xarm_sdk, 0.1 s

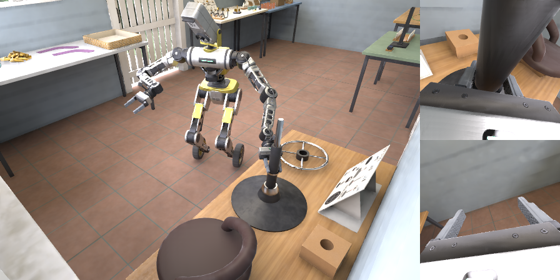R 503 -356 354, 81 -47 -35, -50 -86 0, 110. L 668 539 234, 85 37 -38, 41 -91 1, 49. Base. Camera 1700 602 1094, -77 -29 -56, -34 94 -3
right.set_servo_cartesian([503.5, -356.3, 353.6, -179.7, -69.8, -30.5])
right.set_gripper_position(848)
left.set_servo_cartesian([667.7, 539.1, 234.4, 178.9, -67.6, 24.9])
left.set_gripper_position(381)
base.move(0.0, 0.0, 0.0)

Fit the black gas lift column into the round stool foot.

right.set_servo_cartesian([503.5, -356.3, 353.4, -179.6, -69.8, -30.5])
right.set_gripper_position(850)
left.set_servo_cartesian([667.0, 538.5, 232.5, 179.2, -67.6, 24.7])
left.set_gripper_position(304)
base.move(0.1, 0.0, 0.0)
